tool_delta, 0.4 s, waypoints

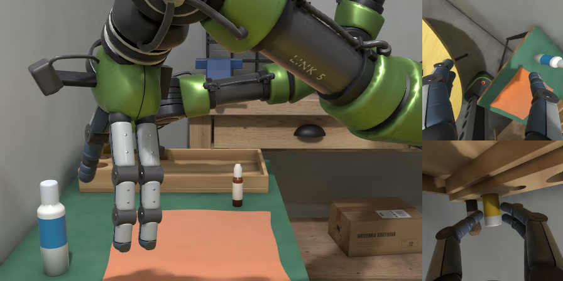R -220 268 1078, -76 47 45, -52 -3 -85, 31, tips 0 -26 145, 12 22 147, -12 23 147. L -99 175 463, -18 98 1, -48 -10 87, 126, tips 0 75 145, 12 -74 147, -12 -74 147. Base. Camera 352, 0 25 97, 100 0 0

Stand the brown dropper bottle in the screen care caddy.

R500500500500500500505t500498500i500504500m500503500 L500500500 B500500500
